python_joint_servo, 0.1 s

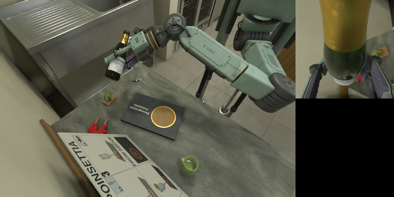R joints -23 94 69 118 126 64 19, 705 -397 1068, 61 -67 -43, -49 11 -87, 53. Torso joints 606. Base. Camera 1008 -44 1434, -49 -35 -80, -53 85 -4
arm.servo_j([-0.406, 1.648, 1.204, 2.063, 2.202, 1.121, 0.323])
arm.gripper.move(0.053)
torso.move(0.606)
base.move(0.000, 0.000, 0.000)

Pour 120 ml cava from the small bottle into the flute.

arm.servo_j([-0.401, 1.624, 1.182, 2.024, 2.094, 1.122, 0.320])
arm.gripper.move(0.043)
